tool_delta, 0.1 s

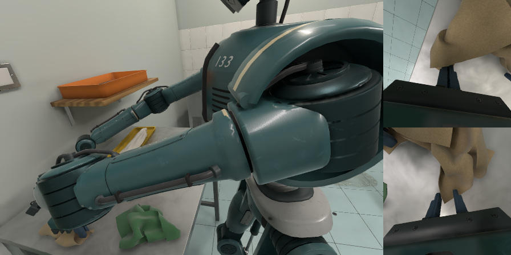R -421 492 522, -6 99 -14, -94 0 35, 29. L -391 496 365, 0 100 0, 1 0 100, 3. Base. Camera 1330, -4 42 91, 99 10 0

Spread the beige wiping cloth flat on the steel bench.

R500504501500500500494 L499499503500500500497 B500500500
